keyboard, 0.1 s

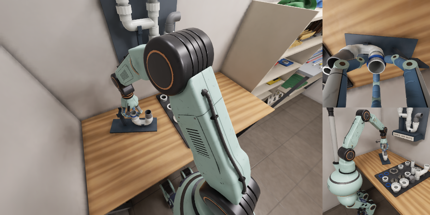R -170 557 410, 0 100 -1, -92 1 39, 44, tips 0 -29 147, 26 15 146, -27 16 146. Base. Camera 708, 0 78 63, 100 0 0

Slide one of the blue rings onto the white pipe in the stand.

> f5 x15
